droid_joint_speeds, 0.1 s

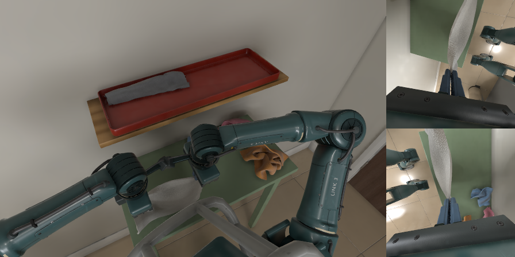R joints 142 36 -104 116 -57 86 -16, 353 -108 256, 21 0 -98, 98 1 21, 3. L joints 140 28 -102 112 124 -85 -11, 353 65 258, 21 1 -98, -98 -1 -21, 4. Torso joints 251. Base. Camera 53 44 836, 60 -29 -75, -44 -90 -1

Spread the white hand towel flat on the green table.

[0.00, 0.00, 0.00, 0.00, 0.00, 0.00, 0.00, 0.96, 0.00, 0.00, 0.00, 0.00, 0.00, 0.00, 0.00, 0.96, 0.000, 0.000, 0.000, 0.00]
